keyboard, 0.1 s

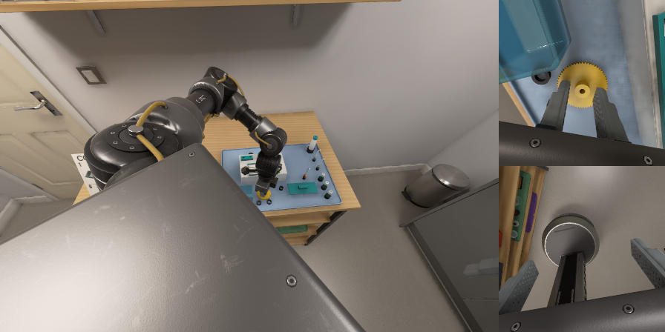R 408 341 -12, 0 100 0, 62 0 -78, 110. L 65 699 375, 0 100 0, 41 0 91, 29. Base. Head 52 54. Camera 734, 0 81 59, 100 0 0

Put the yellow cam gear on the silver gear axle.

L> f2 s1
